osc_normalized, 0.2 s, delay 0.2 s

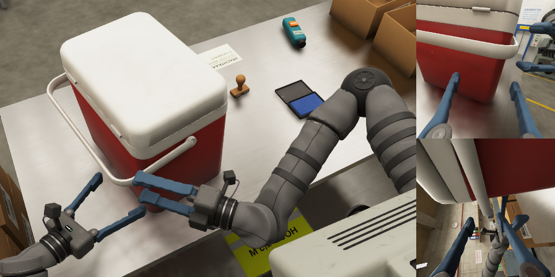R 437 185 1109, 65 76 -2, 1 -4 -100, 56. L 499 240 1018, 53 -83 -16, -85 -53 -2, 124. Camera -25 222 1822, 59 -22 -78, -35 -94 0

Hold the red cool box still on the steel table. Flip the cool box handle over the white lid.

[0.000, 0.000, 0.000, 0.000, 0.000, 0.000, 0.10, 0.001, 0.001, -0.005, 0.000, 0.000, 0.000, -1.00]
